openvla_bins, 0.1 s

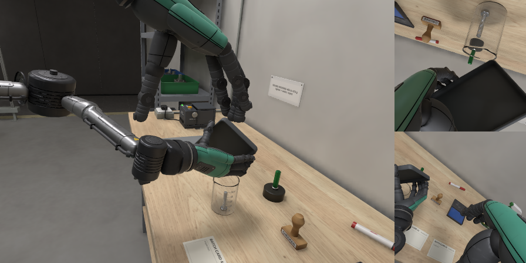R -12 -27 295, -6 93 37, 94 -6 32, 96, tips 15 -12 123, 21 106 124, 4 106 125, -13 107 122, -28 104 102. L 67 32 563, 43 -49 76, -71 -70 -4, 96, tips -1 11 121, 23 -111 120, 4 -110 122, -13 -109 119, -29 -107 101. Camera 432, 6 -93 -37

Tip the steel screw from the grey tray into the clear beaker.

128 128 128 128 128 128 255 128 128 128 128 128 128 128 128 128 128 128 128 128 128 128 125 124 129 118 115 130 243 128 128 128 128 128 128 128 128 128 128 128 128 128 128 128
